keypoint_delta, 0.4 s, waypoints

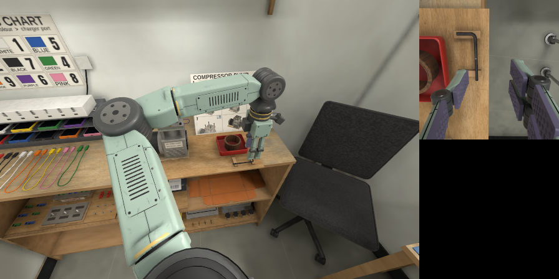R 152 421 410, 1 100 1, 15 1 -99, 48. Base. Head -11 42. Camera 552, 0 67 74, 100 0 0

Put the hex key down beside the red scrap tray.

R503474488490501550506499444 B500500500 E502496
